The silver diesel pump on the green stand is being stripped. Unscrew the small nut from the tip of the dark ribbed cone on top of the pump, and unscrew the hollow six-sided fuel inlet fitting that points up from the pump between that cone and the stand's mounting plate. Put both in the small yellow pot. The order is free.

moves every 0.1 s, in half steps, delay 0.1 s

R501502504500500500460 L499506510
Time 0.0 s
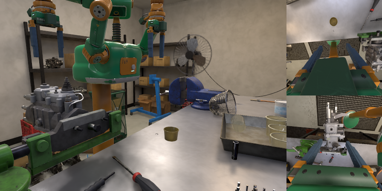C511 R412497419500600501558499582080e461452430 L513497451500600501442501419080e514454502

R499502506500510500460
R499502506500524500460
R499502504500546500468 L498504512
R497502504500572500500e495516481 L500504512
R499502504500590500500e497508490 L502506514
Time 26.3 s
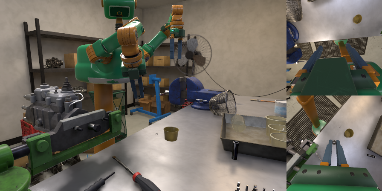C511 R495534418513587548599487496012e486469440 L542498493500600500442500419080e533454543

R499504504
R503508506502504502500
R511514510501506504500
R520524513501506504500
R530532516502508502500
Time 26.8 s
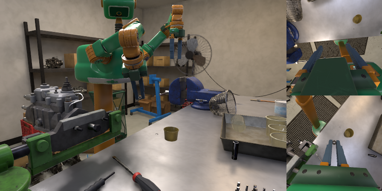C511 R496535418513587548599489493012e487470440 L542498493500600500442500419080e534454543

R539542522500508502500
R549550525500508502500
R557558528500508502500
R560562530500508502500
R560562532500508502500
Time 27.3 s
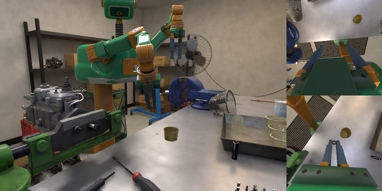C511 R509547423512586549599494486012e491478443 L542498493500600500442500419080e533454543

R558562532500508502500
R548558531500508502500
R539550528500510502500
R527540524500510502500
R516532518500508500500
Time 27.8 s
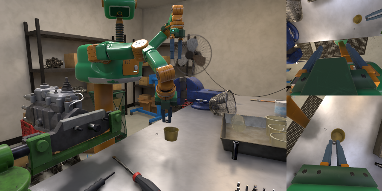C511 R526564431512587549598499479012e494492445 L543498493500600500442500419080e533454543

R506522515500506500500
R498512512500506502500
R495506509
hold
hold
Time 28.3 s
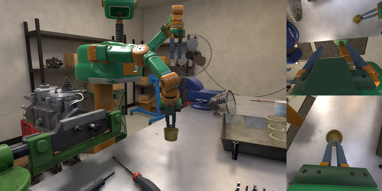C511 R529569433512587548597501474012e494494445 L542498493500600500442500419080e533454543

hold
R491500505
hold
R493506509
R492510513
R494518517
R495524522
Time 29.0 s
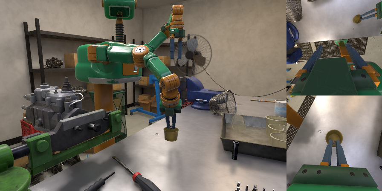C511 R529571434512587548597501474012e494495445 L542498493500600500442500419080e533454543

R495526522
R495526522
R494520517
R492512513
R493506509
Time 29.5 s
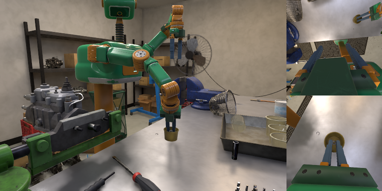C511 R530578438512587548597501474012e494499446 L542498493500600500442500419080e533454543

R491502507502500498510
R491500505502500500505e487510474
L494502501
R492496503
hold
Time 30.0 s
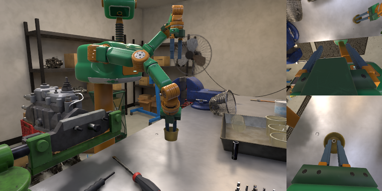C511 R530579439512587549597501474017e493500445 L542498493500600500442500419080e534454543

hold
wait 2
R489496505
R490492503
R490488501
R486484498
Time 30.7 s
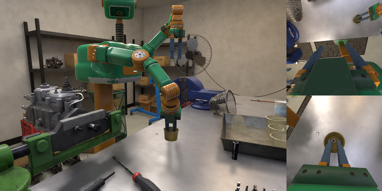C511 R530578438512587549597501474017e493499445 L542498493500600500442500419080e533454543

R485476494500502498500
R482468487500502500500
R474460482500506502500
R463450475501518510500
R454444469504528517500
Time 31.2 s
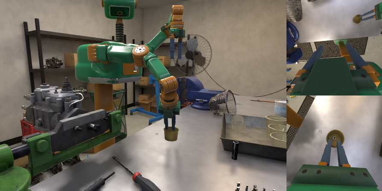C511 R527571434513587548596501472017e494494445 L542498493500600500442500419080e533454543

R442438464505540523500
R431434460506548527500
R421432457506550529500
R413430456504552531500e480464467
R409432455502552531500e476462466
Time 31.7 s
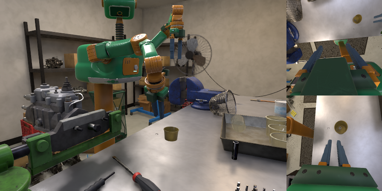C511 R512553423514588546576520438017e493482444 L542498493500600500442500419080e533454543

R405434457500552530500e472462466
R398440462498552532500e472460472
R396446466494554531500e474466480
R391452467488554531500
R389456471484554530500
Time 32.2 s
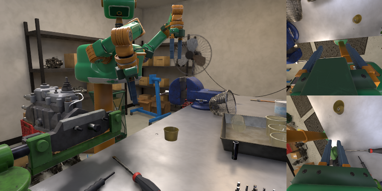C511 R487535411512592538529533410017e486469439 L542498493500600500442500419080e534454543

R385462472482556528500
R382468474480558526500
R386478474481558524500e480490481
R390484475481558522500e481496477
R402492477481558518500e488510472
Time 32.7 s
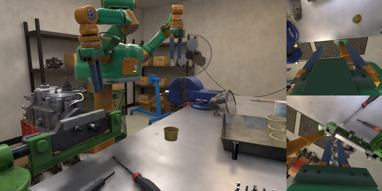C511 R457525403507598517472518406017e480462437 L542498493500600500442500419080e534454543

R416498480484558514500
R435504485486552512500
R455506492491540509500
R472506496495524505500
R484506500495512503500
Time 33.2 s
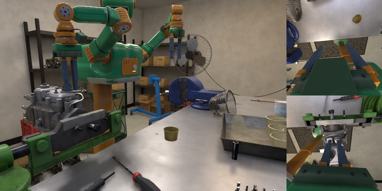C511 R437525398502600502429503429017e475464430 L542498492500600501442500419080e534454543

R492504501497504504500
R495502503
hold
hold
R497504504
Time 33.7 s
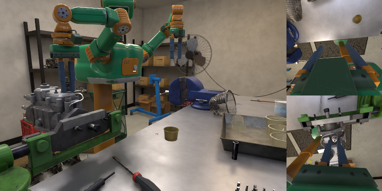C511 R436525397500600500426500433017e475464429 L542498493500600501442500419080e534454543

R497506504500504500500
R497510504500512500500
R498516502500522500500
R498518502498534500500
R497518504498542500500
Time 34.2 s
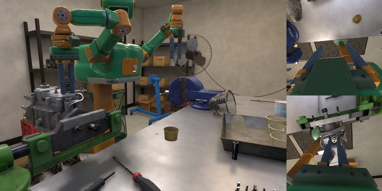C511 R435528397500600501420500440017e476466428 L542498493500600500442500419080e534454543

R497512504500534500500
R499506504500522500483e506506501
hold
hold
hold
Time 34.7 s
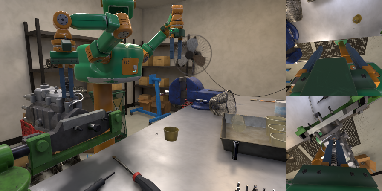C511 R435530397500600500407500463011e476468427 L542498492500600501442501419080e534454543

R497500504500496500500
R497500504500470500500
R497500504498438500500
R497500504500412500500e498482512
R497500504500396500500
